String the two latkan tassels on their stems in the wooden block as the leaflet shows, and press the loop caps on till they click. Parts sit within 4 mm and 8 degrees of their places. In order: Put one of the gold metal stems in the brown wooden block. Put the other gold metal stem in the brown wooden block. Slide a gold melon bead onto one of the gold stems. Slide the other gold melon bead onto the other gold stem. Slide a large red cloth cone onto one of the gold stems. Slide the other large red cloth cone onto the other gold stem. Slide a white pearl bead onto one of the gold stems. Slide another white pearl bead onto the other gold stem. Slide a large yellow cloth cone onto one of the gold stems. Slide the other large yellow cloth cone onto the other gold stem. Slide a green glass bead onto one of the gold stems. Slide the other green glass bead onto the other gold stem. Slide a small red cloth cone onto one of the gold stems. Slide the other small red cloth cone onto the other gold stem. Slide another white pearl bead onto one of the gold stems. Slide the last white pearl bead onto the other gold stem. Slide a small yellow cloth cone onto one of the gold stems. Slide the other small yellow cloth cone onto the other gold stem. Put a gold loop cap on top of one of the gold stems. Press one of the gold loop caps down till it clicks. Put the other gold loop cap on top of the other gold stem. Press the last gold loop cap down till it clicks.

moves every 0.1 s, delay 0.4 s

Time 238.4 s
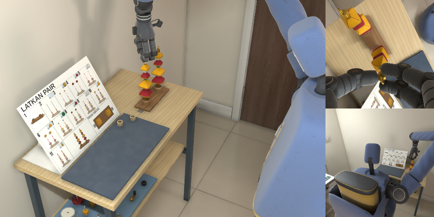C537 R483733649500600502546502411001t500486658i515510660m485510660e593624661

R501505498t500502499m500498500
Rt500500499i500501500m500501500
Rt500495500i500506500m500506500
Rt500492501i500510500m500510500
R500499499i500510500m500510500
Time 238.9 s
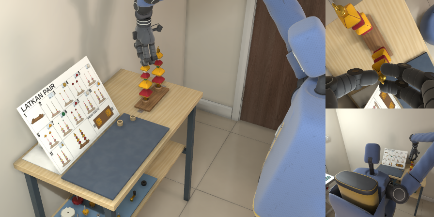C537 R483738650500600502547502412001t500486658i515510660m485510660e592626663

Rt500496500i500508500m500508500
hold
Ri500501500m500501500
Ri500499500m500499500
Ri500498500
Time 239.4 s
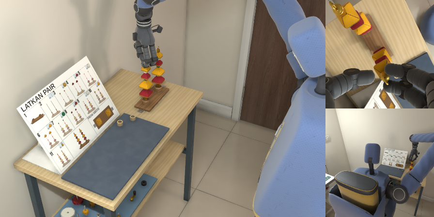C537 R483739649500600502547502412016t500479659i515518660m485518660e591627663

hold
hold
R501493498
R501486498499500500500
R503478494e504492495
R506476488498500500500e507490495
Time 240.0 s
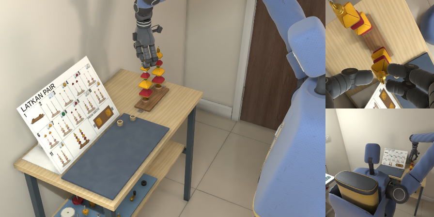C537 R483739650500600502547502412021t500478658i515521660m485521660e591627663

R511483478e508493498
R515494473e507498502
R512504478e503503503
R506507487
R502509495
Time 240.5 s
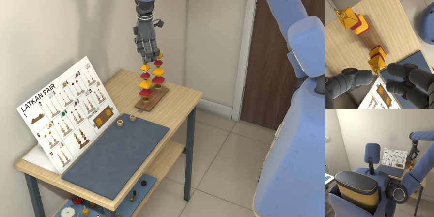C537 R484732647500600501547500412020t500478658i515521660m485521660e594623661

R501507498
R501506498
R501507498
R501509499
R501510500
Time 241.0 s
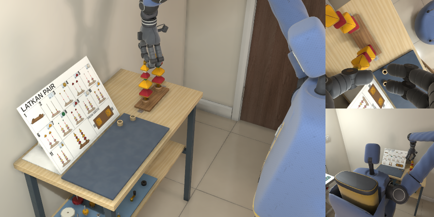C537 R489734639500600500547500412020t500478658i515521660m485521660e596623662

Rt500499502
hold
Rt500499503
hold
hold
